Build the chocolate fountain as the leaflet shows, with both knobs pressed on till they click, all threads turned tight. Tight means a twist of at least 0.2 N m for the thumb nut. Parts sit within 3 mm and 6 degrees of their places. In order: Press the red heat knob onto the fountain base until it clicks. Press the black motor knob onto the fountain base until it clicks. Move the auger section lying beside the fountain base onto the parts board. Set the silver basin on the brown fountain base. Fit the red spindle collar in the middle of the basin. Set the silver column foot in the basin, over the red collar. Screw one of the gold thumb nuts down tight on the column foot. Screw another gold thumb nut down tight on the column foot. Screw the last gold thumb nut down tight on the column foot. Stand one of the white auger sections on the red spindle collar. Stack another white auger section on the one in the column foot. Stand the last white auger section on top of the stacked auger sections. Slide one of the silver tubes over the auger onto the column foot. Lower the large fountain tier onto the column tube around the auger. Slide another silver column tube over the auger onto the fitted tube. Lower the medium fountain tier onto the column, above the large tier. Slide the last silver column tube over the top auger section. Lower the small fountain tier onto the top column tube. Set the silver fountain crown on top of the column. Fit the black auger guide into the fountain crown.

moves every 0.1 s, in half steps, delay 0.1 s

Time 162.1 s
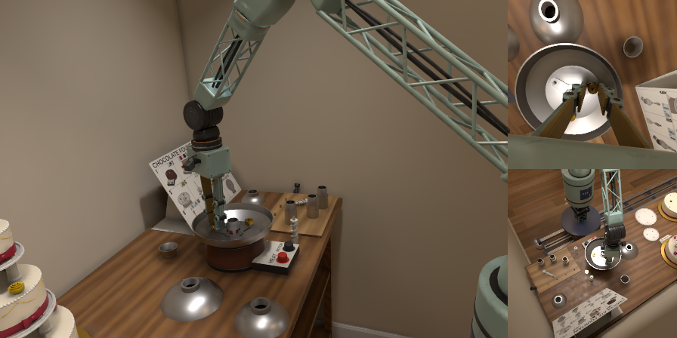C519 R459634524500600500428500570032e525467471

R500500502500418500500
R500500502500418500500
R500500500500418500500
R500500500500418500500
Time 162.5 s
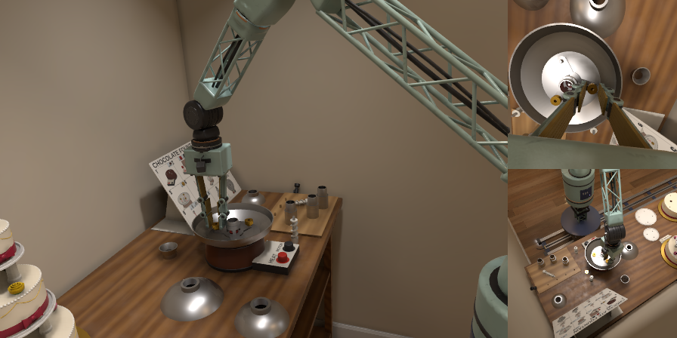C519 R459634524500600500403500524032e525467472

R500500500500418500500
R500500500500418500500
R500500500500418500500
R500500500500418500500
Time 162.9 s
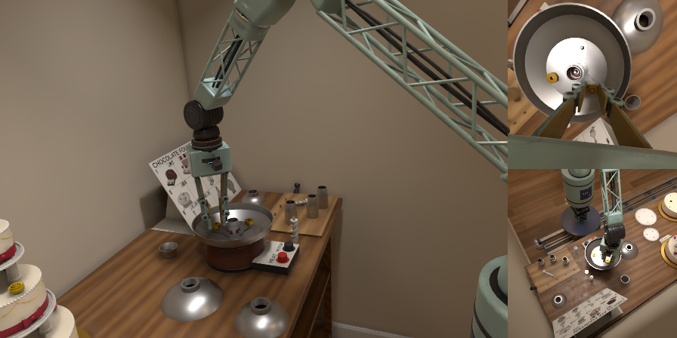C519 R459634524500600500406499465032e525467472

R500500500502418500500
R500500500502418500500
R500500500500418500500
R500500500500418500500
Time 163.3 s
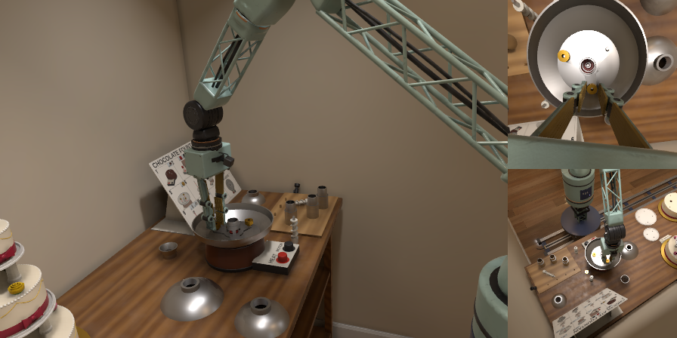C519 R458634524500600500450500413032e525467471

R500500500500418500500
R500500500500418500500
R500502500500418500500
R500502500500418500500
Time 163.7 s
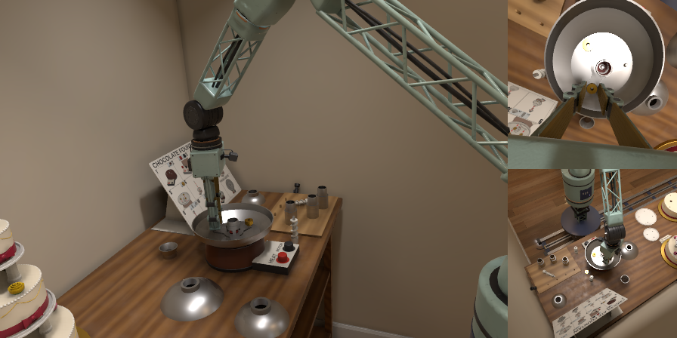C519 R459634524500600500500500400032e525467472

R500500500500418500500
R500500500500418500500
R500500500500418500500
R500500500500418500500
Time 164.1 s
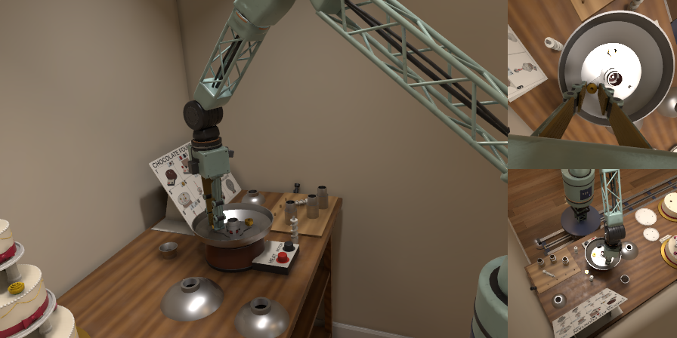C519 R458634524500600500563500422032e525467472

R500500500500418500500
R500500500500418500500
R500500500500418500500
R500500502502418500500
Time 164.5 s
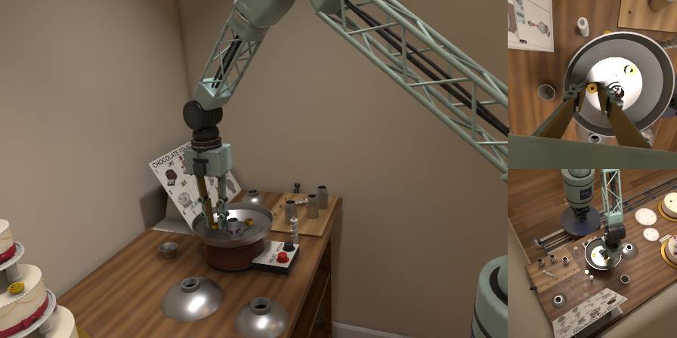C519 R458634523500600500596500472032e524467471

R504500507500416502500
R502500512500416502500
R501500504498416500500
R497500496500416500500
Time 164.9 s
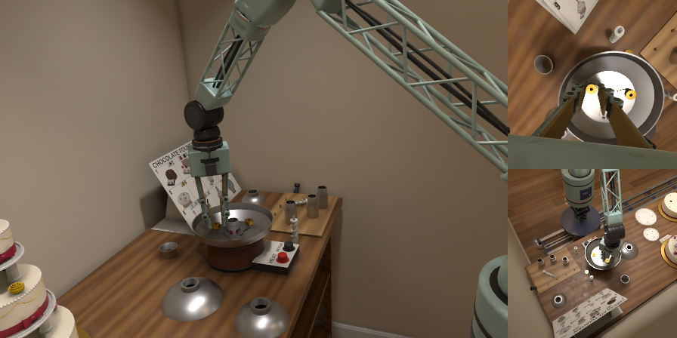C519 R459634525500600500595500532032e525467472

R500500500500436500500
R502500500500468500500
hold
hold
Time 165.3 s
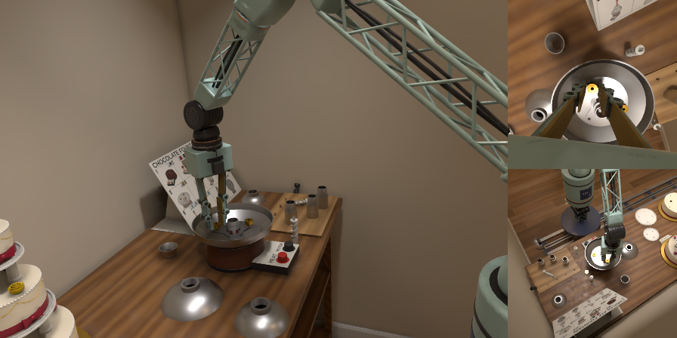C519 R459634524500600500581500558032e525467472

R498500500500502500482
hold
hold
hold
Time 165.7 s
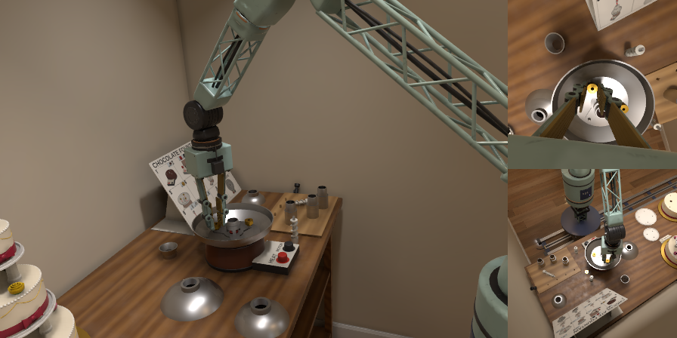C519 R458634524500600500582500558026e525467472

hold
hold
R500500498500518500500
R500500498500550500500
R500500500500574500500
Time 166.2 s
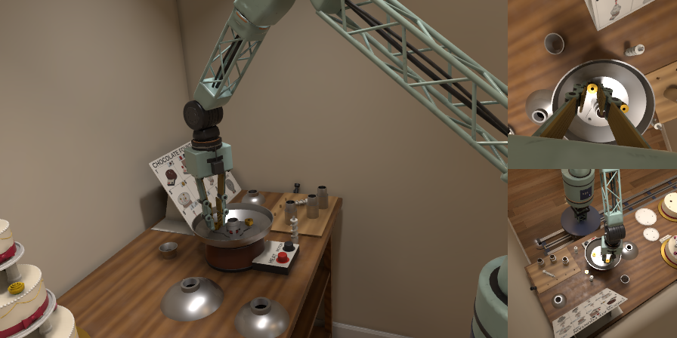C519 R458634524500600500587500550026e525467472

R500500500500582500500
R500500500500582500500
R500500498500582500500
R500500498500582500500
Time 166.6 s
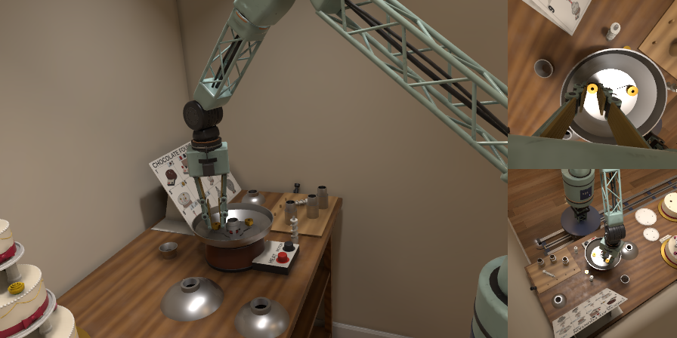C519 R458634524500600500600500493026e525467471

R502500500498582500500
R502500500498582500500
R502500500500582500500
R502500498500582498500
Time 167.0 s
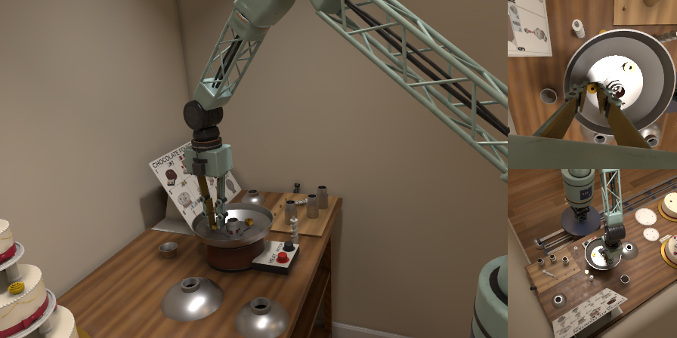C519 R458634524499600500583500444026e525467472

R502500498500584500500
R502500498500584500500
R502500500498582500500
R502500500498582500500
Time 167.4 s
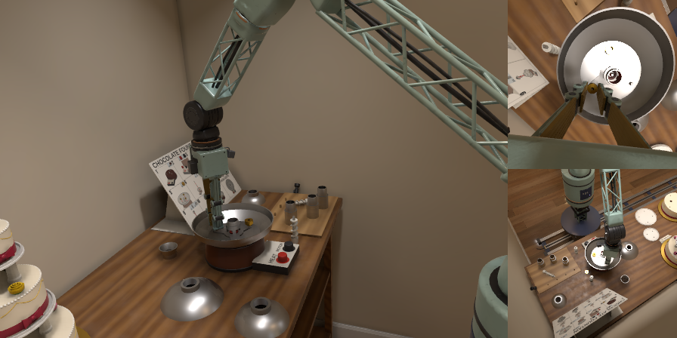C519 R458634524500600500528501404026e525467472

R502500498498582500500
R502500498498582498500
R502500498498582498500
R502500498498582500500
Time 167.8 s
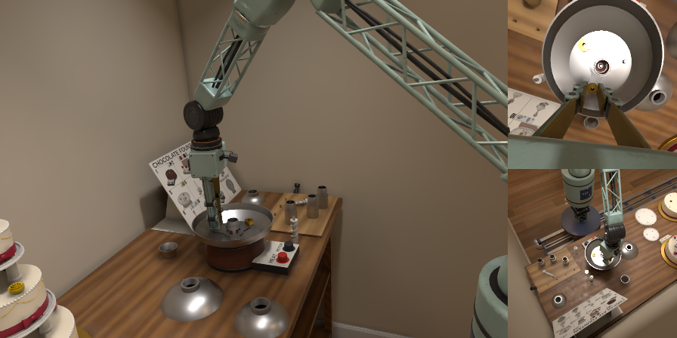C519 R458634524500600501476500403026e525467472

R502500498498582500500
R502500498498582500500
R502500498498582500500
R502500498498582500500
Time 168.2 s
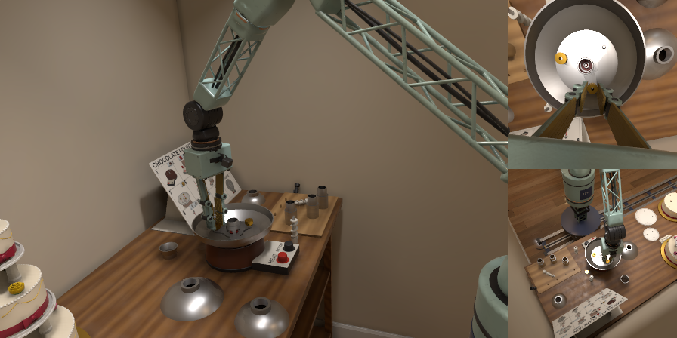C519 R458634524500600501420500440026e525467471

R502500498498582500500
R502500498498582500500
R502500498498582500500
R502500498498582500500
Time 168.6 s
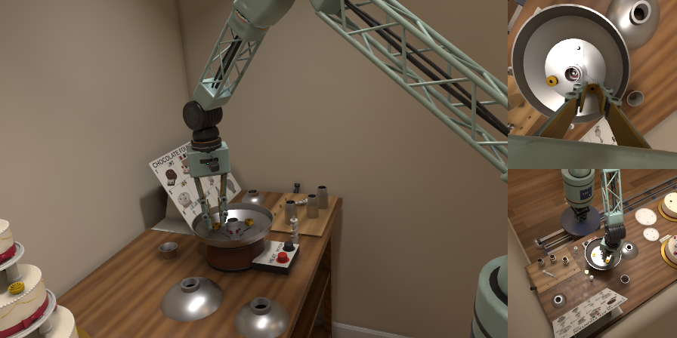C519 R458634525500600500400500496026e525467472

R502500498500582500500
R502500498500582500500
R502500498500582500500
R502500498498582502500
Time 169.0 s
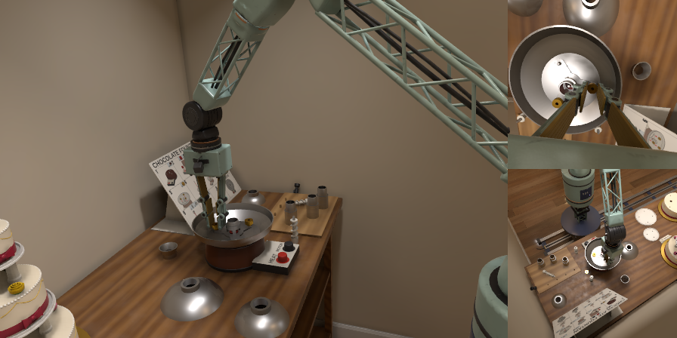C519 R458634525500600501412500547026e524468472

R502500498498582502500
R500500498500582500500
R500500498500582498500
R500500498500582500500
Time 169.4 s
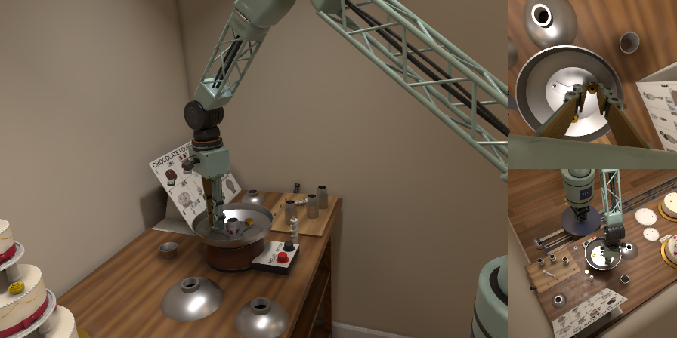C519 R458634524500600500461500592026e524468472

R500500498498582502500
R500500498500582502500
R500500498500582500500
R500500498498558500500
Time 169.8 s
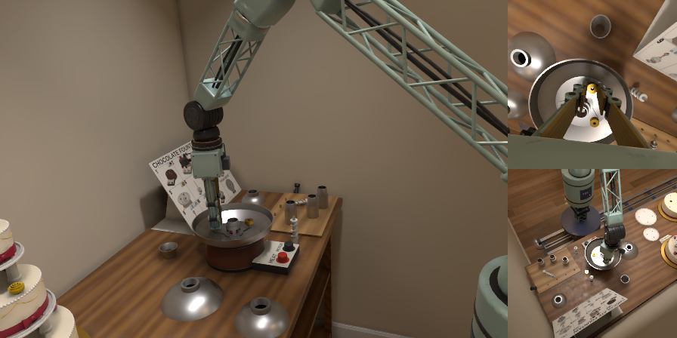C519 R459635524500600501520500598025e525467472

R500500498500526500500
hold
hold
R500500498498498500510
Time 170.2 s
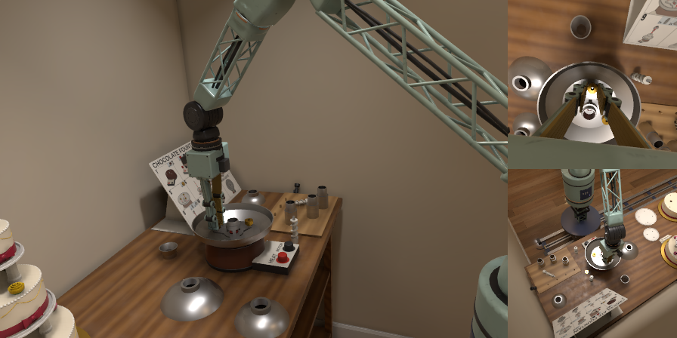C519 R459635524500600501538500592025e525467472

R500500498498498500506
hold
R500500500500500500500
R500500502
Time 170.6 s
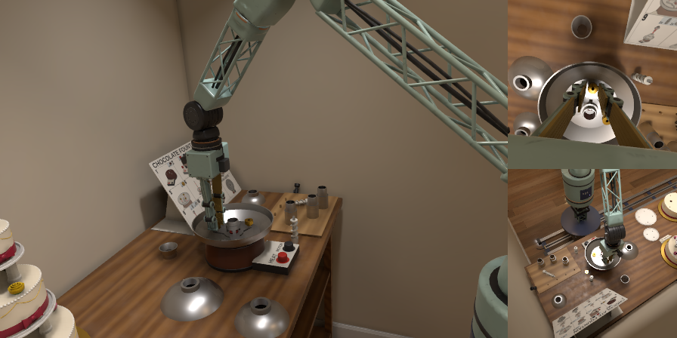C519 R458635524500600500538500593032e525467471

R500500500500474500500
R500500500500440500500
R500500500500420500500
R500500500500416500500
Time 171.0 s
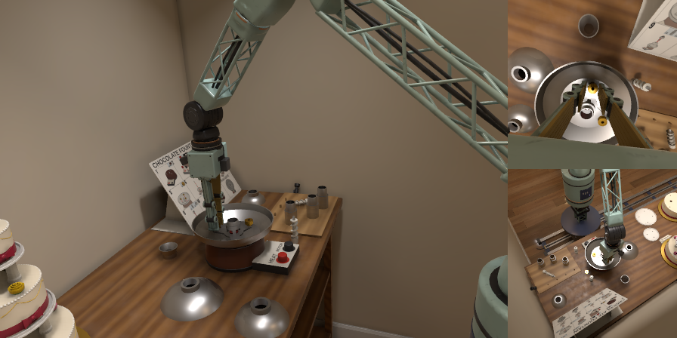C519 R458635524500600500519500598032e525467472

R500500500500416500500
R500500500500414500500
R500500500500414500500
R500500500500416500500
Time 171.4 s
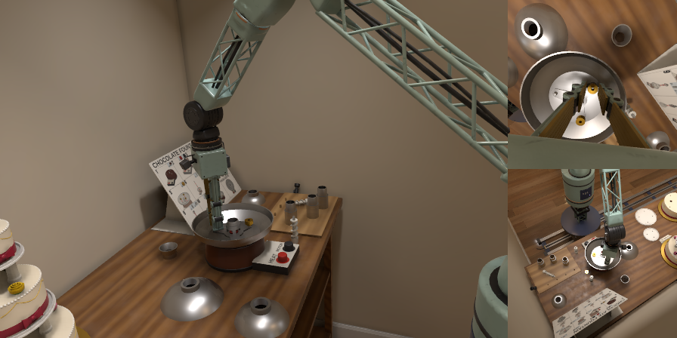C519 R458634524500600500451500587032e525467472

R500500500500416500500
R500500500500416500500
R500500500500414500500
R500500500500414500500
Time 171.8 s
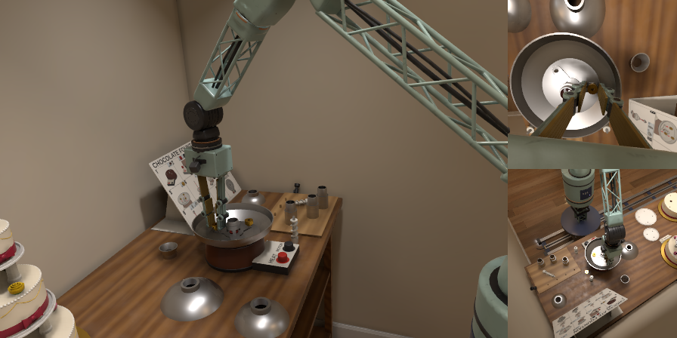C519 R458634524500600500409500542032e525467472

R503500504502414500500
R504500509500414500500
R502500510498414500500
R500500502498414500500
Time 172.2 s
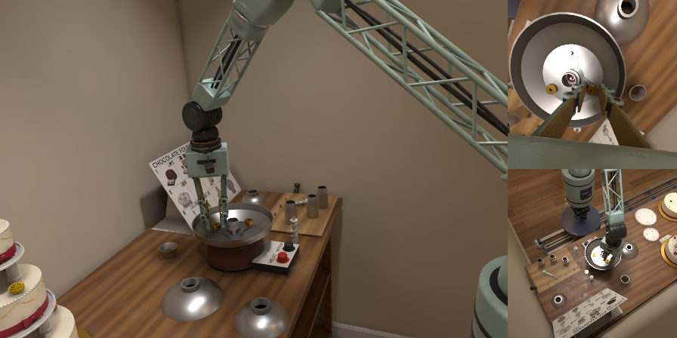C519 R459634524500600501401500489032e525467471

R500500498500414500500
R500500500500414500500
R500500500500414500500
R500500500500414500500
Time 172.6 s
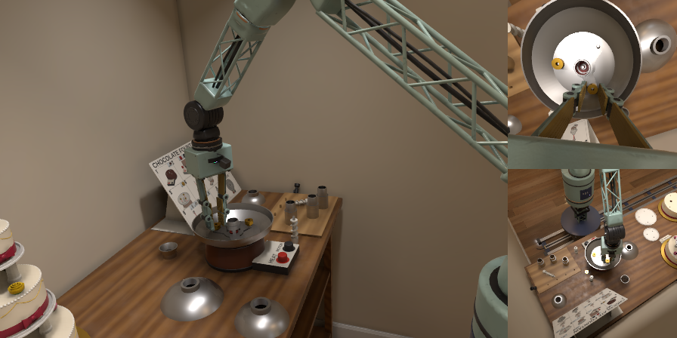C519 R459634524500600500426500433032e525467472

R500500500500416500500
R500500500500416500500
R500500500500416500500
R500500500502416500500
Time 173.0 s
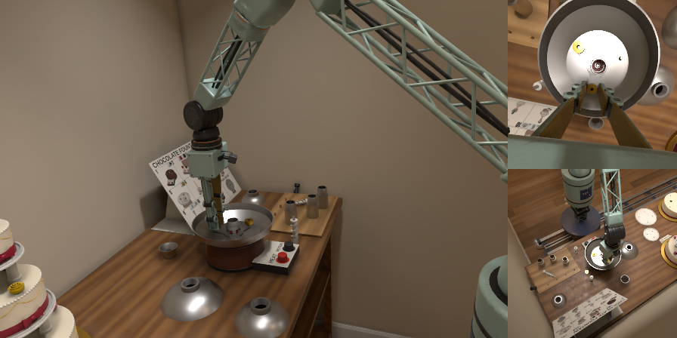C519 R459634524500600500487500401032e525467472

R500502500502414500500
R500500498500414500500
R500500500500416500500
R500500500500416500500
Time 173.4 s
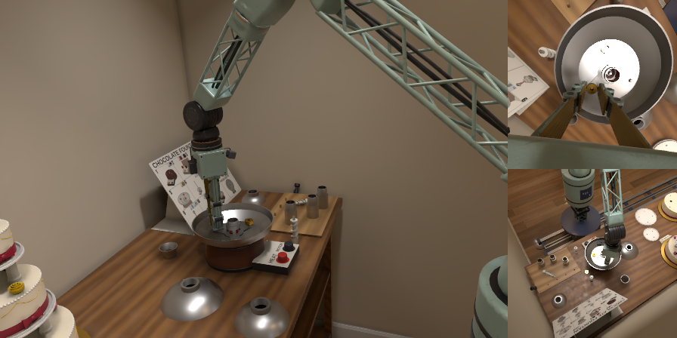C519 R458635524500600500548500412032e525467472

R500500500500414500500
R500500500500416500500
R500500500500416500500
R500500500500416500500
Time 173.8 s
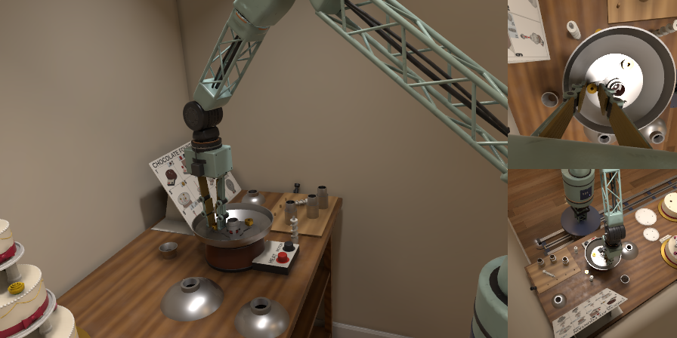C519 R458634524500600500590500457032e525467471

R503500504500414500500
R504500509500412500500
R502500512500412500500
R500500502498414500500
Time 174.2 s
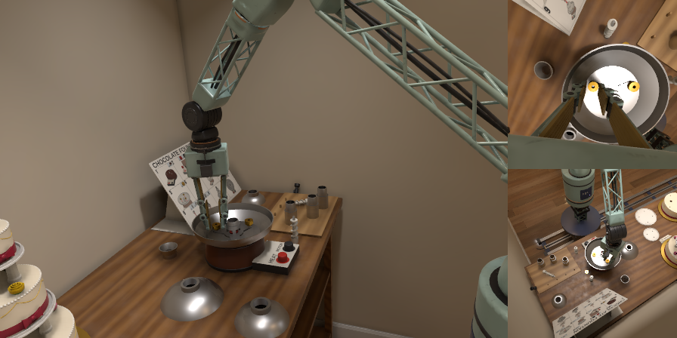C519 R459634524500600501599500517032e525467472

R498500498500428500500
R500500500500460500500
R500500498500488500500
hold
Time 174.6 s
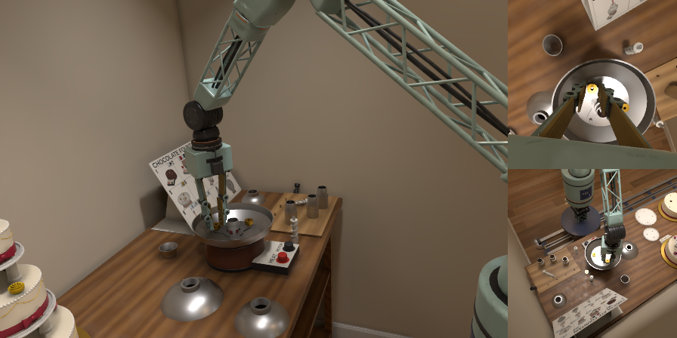C519 R459634524500600500583500555032e525467472

R500500500500500500482
hold
hold
hold
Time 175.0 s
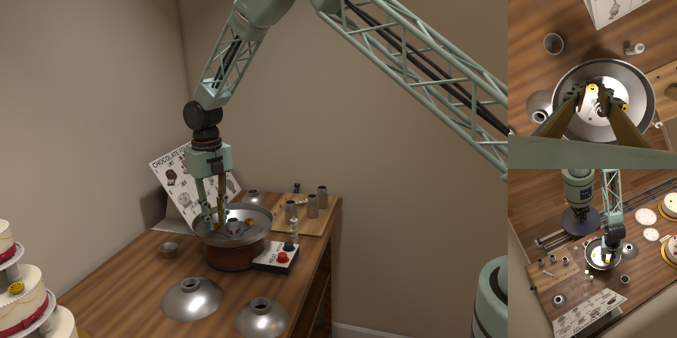C519 R459634524500600500583500556030e525467472

hold
hold
hold
hold
R500500500500534500500
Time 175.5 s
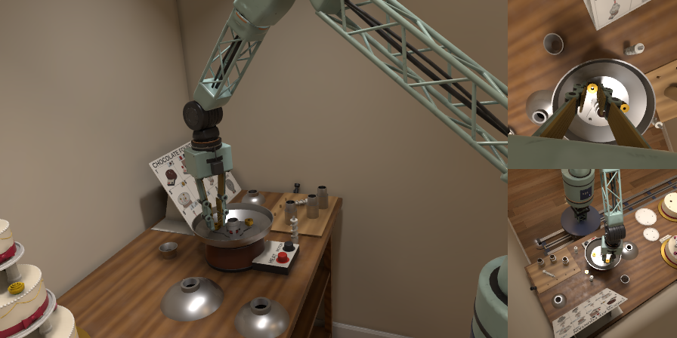C519 R459634524500600500583500556026e525467472

R500500500500570500500
R500500500500586500500
R500500500500584500500
R500500500500584500500
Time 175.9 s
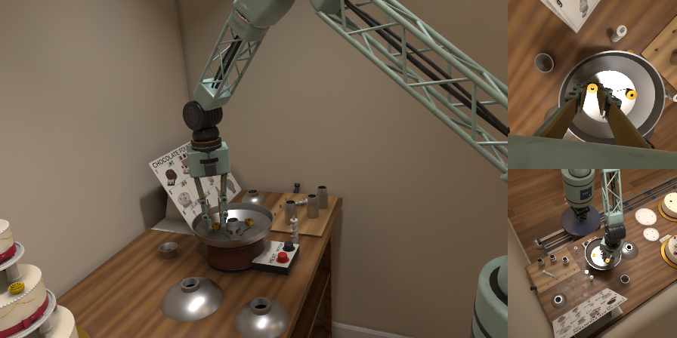C519 R458634524500600500600500503026e525467472

R500500500500584500500
R502500500500586500500
R502500500500586500500
R502500500500584500500
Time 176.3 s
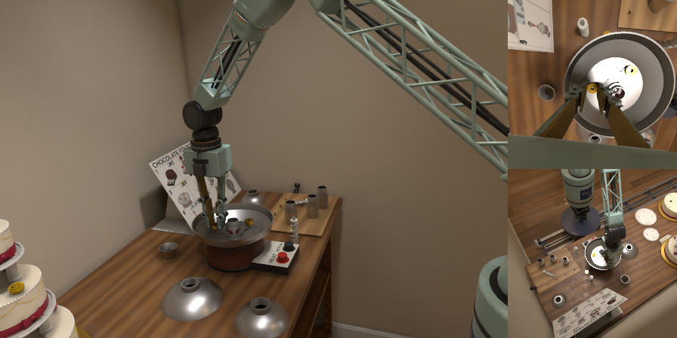C519 R458634524500600500583500444026e525468472

R502500500500584500500
R502500500500584500500
R502500500500586500500
R504500499500586500500
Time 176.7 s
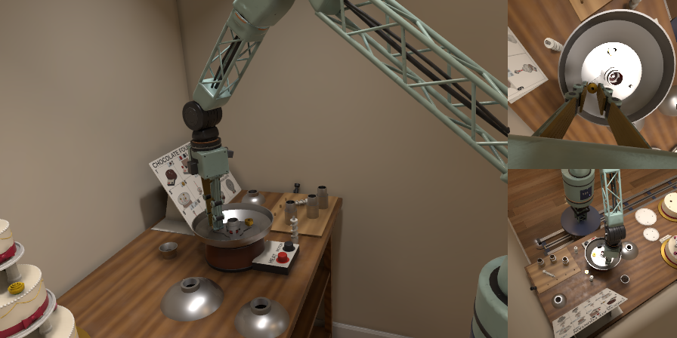C519 R458635524500600500542500409026e524468472

R504500499500586500500
R504500499500584500500
R504500497500584500500
R504500497500586500500
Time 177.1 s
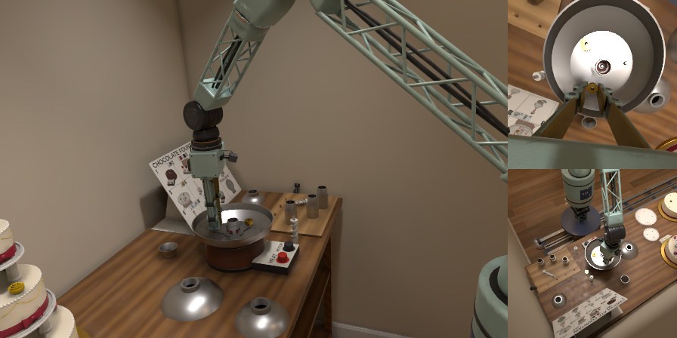C519 R458635524499600500473500404026e525467472

R504500497500586498500
R504500497498584498500
R504500497498584498500
R504500497500578500500
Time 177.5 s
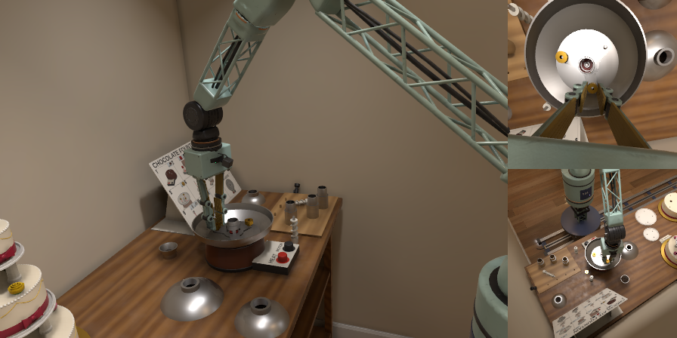C519 R458635525500600500427500432026e525467472

R504500497498558500500
R501500496498538500500
R501500496498528498500
R501500496498526500500
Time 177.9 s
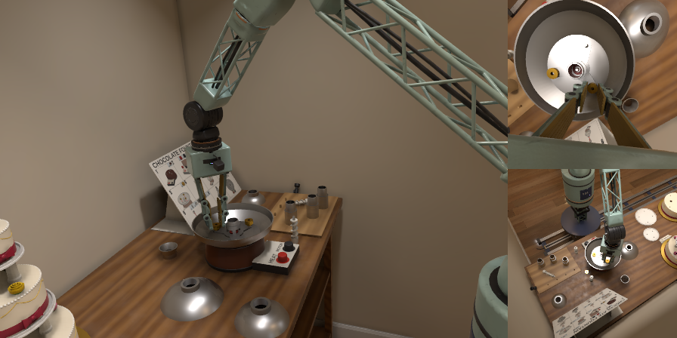C519 R458635525500600501405500467026e525467472

R502500498498528500500
R501500496498528500500
R501500496498526500500
R501500496498536500500
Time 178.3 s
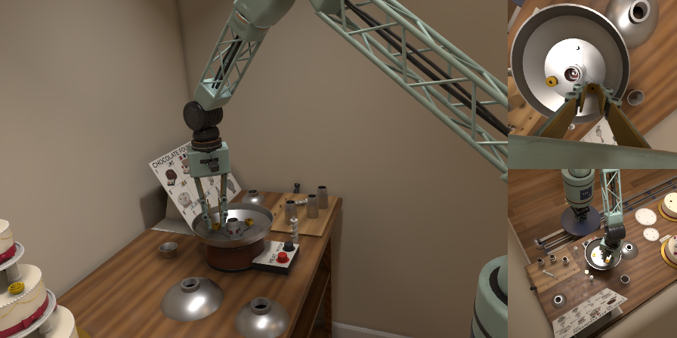C519 R458635525500600501401500487026e525467472

R501500496498558500500
R501500496498576500500
R501500496498584500500
R501500496498584500500
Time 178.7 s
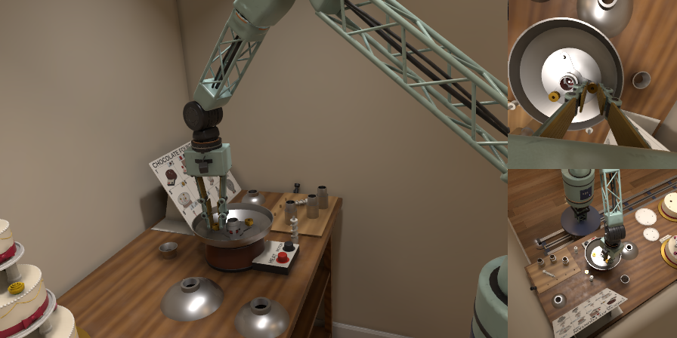C519 R459635525500600500404500529026e525467472

R499500496500580500500
R500500500500562500500
R502500500500540500500
R500500500500496500500
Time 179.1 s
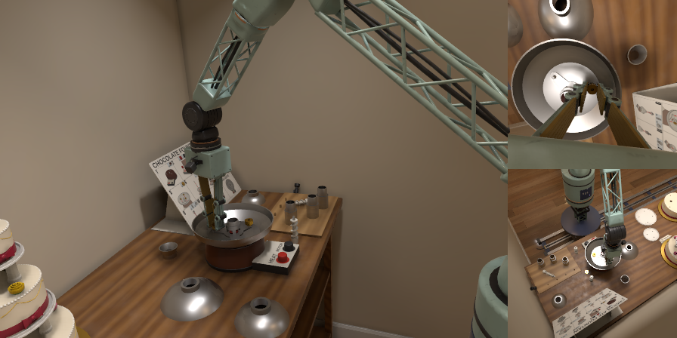C519 R458635524500600500431500573025e525467471

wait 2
R500500500500498500500
hold
R500500500500500500500
R500500500500514500500
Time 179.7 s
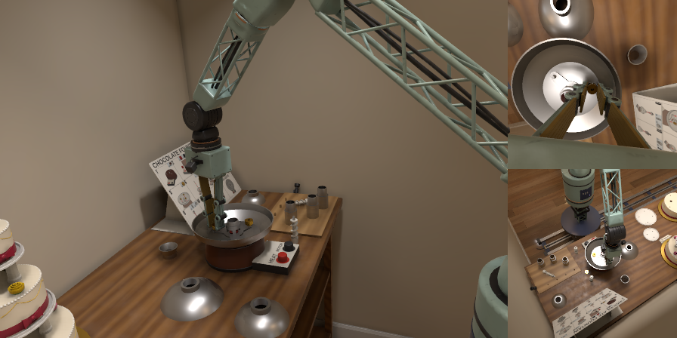C519 R458635524500600500427500568025e524468472

R500500500500532500500
R500500500500544500500
R500500500500548500500
R500500500500550500500
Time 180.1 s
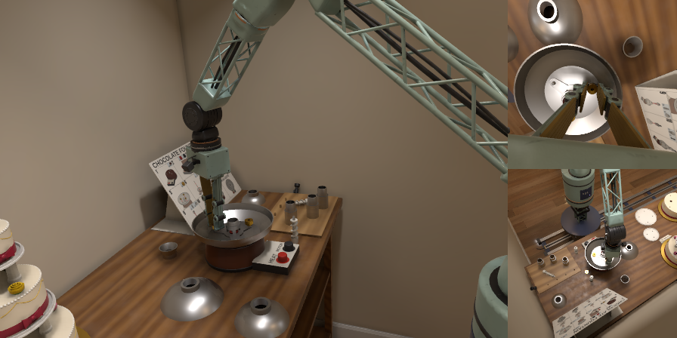C519 R458635524500600500443500582026e524468472

R500500500500548500500
R500500500500532500500
R502500500500514500500
hold
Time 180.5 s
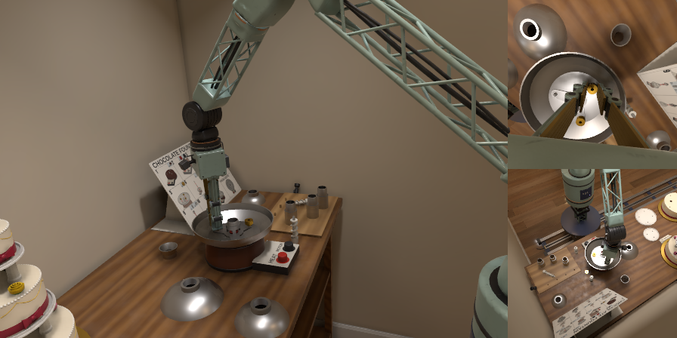C519 R458635524500600500467500595026e524468472

hold
R500500500500506500500
R500500500500512500500
R500500498500516500500
